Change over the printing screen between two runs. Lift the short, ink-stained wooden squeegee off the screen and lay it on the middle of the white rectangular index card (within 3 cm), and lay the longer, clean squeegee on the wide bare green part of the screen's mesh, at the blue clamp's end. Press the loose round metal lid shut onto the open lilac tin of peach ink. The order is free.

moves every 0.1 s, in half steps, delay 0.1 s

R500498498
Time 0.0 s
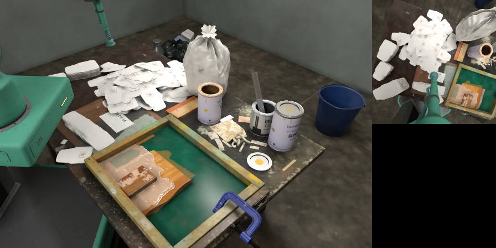C540 R439616504510599504593492464040e387506422

hold
R500500500e502496502
Re502490504
Re504486506
Re504480508
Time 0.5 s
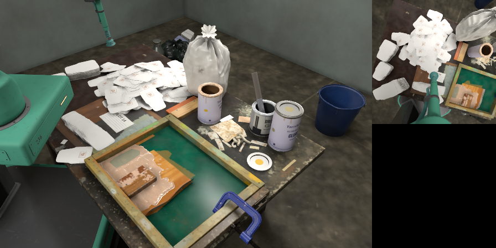C540 R439616504510599504593492464040e387504423

Re506478508
R500500498e504480508
Re504484506
Re504486506
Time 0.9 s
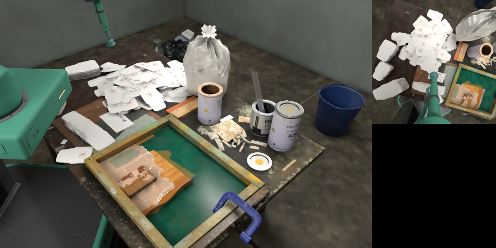C540 R439616504510599504593492464040e388499424

Re504488504
Re502490504
Re502492502
Re502494502
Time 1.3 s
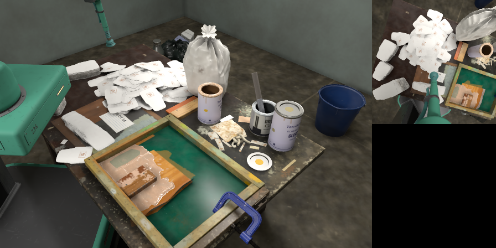C540 R439616504510599504593492464040e389497425

Re502496502
Re502496502
Re502496502
Re502496502
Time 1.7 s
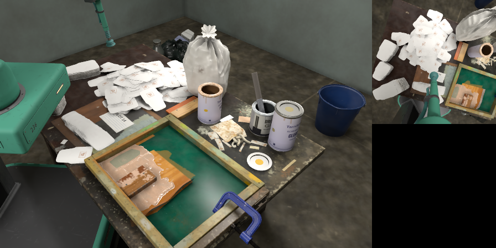C540 R439616504510599504593492464040e389496426

Re502496502
Re502496502
Re502490504
hold
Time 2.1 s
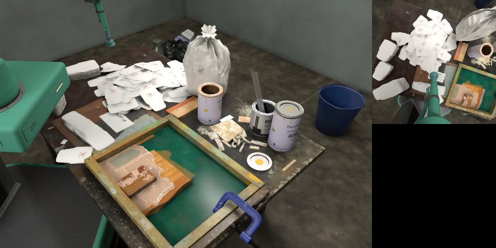C540 R439616504510599504593492464040e389495426

hold
hold
hold
hold
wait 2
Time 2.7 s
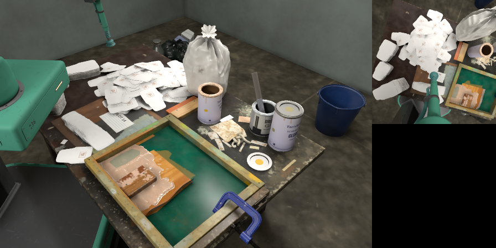C540 R439616504510599504593492464040e389494427

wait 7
R513512487498494500500
R527530471496486498500
R542548456496480498500
R552560446494474496500
